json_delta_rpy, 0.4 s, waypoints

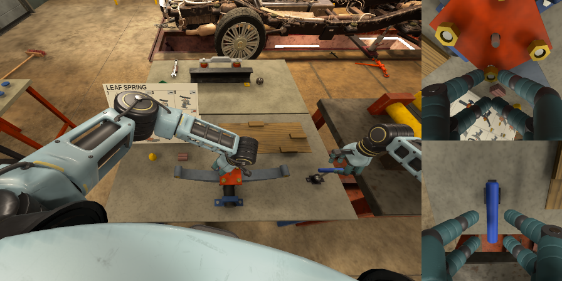R 483 -446 174, 0 -1 -100, 98 21 0, 28, tips 18 -22 131, 19 22 131, -19 22 131, -19 -23 131. L 398 28 163, 16 32 -93, -91 42 -1, 13, tips 19 14 130, 19 -16 131, -19 -7 128, -19 7 128. Base. Head 12 57. Camera 122 11 774, 53 11 -84, 20 -98 0

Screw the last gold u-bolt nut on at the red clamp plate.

{"right": {"position": {"x": 0.2, "y": 0.0, "z": -0.1}, "index": {"index_x": 0.0, "index_y": 0.1, "index_z": -0.5}, "middle": {"middle_x": 0.0, "middle_y": 0.3, "middle_z": 0.1}, "ring": {"ring_x": 0.0, "ring_y": 0.6, "ring_z": -0.2}}, "left": {"position": {"x": 2.9, "y": 7.0, "z": 19.5}, "rotation": {"roll": -2.6, "pitch": -0.5, "yaw": 1.0}, "grip": 0.28, "thumb": {"thumb_x": 0.0, "thumb_y": 9.3, "thumb_z": 0.0}, "index": {"index_x": 0.0, "index_y": -8.5, "index_z": 0.1}, "middle": {"middle_x": 0.0, "middle_y": -14.0, "middle_z": 2.0}, "ring": {"ring_x": 0.0, "ring_y": 14.1, "ring_z": 2.0}}, "base": {"forward": 0.1, "left": -0.1, "turn_left": 0.0}, "head": {"pan": -0.1, "tilt": 0.0}}
